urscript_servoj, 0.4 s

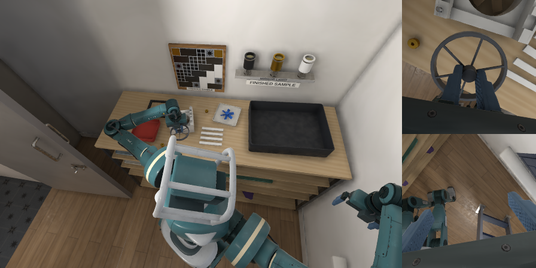R joints -2 117 18 98 119 -101 15, 361 -441 283, 0 0 -100, 0 -100 0, 110. L joints 82 99 -71 131 -83 98 -97, 283 394 125, 0 1 -100, 76 -65 0, 20. Torso joints 365. Base. Camera -67 -175 1055, 37 41 -84, 66 -75 -7
servoj([-0.0385, 2.0417, 0.3229, 1.7041, 2.0836, -1.7564, 0.2703]) # right
rq_move(0) # right
servoj([1.4269, 1.7214, -1.2367, 2.2905, -1.4400, 1.7035, -1.6969]) # left
rq_move(208) # left
set_torso([0.365])
set_base([0.000, 0.000, 0.0000])

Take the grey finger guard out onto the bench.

servoj([-0.0377, 2.0382, 0.3206, 1.7085, 2.0800, -1.7532, 0.2721]) # right
servoj([1.3128, 1.7566, -1.4715, 2.4098, -1.6566, 1.4383, -1.7530]) # left
rq_move(255) # left
set_torso([0.367])
set_base([0.000, 0.000, 0.0001])
